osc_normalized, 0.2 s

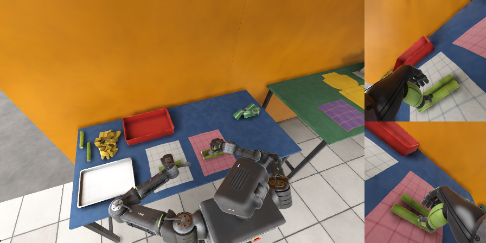R 475 -135 872, 9 1 -100, 100 -1 9, 30, tips 15 24 124, 21 69 125, 4 69 125, -12 70 122, -28 71 109. L 463 181 877, 18 -1 -98, -98 1 -18, 29, tips 15 -24 125, 21 -68 126, 4 -69 125, -12 -69 122, -28 -71 109. Base. Camera -93 261 1909, 64 -19 -74, -31 -95 -2

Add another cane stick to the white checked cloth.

[0.005, 0.002, -0.006, 0.000, 0.000, 0.000, 0.03, -0.001, -0.089, 0.000, 0.000, 0.088, 0.000, 0.000, 0.089, 0.001, 0.000, 0.075, 0.000, -0.001, 0.091, 0.000, 0.000, 0.000, 0.000, 0.000, 0.000, 0.000, 0.39, 0.000, 0.000, 0.000, 0.000, 0.000, 0.000, 0.000, 0.000, 0.000, 0.000, 0.000, 0.000, 0.000, 0.000, 0.000, 0.000, 0.000, 0.000]
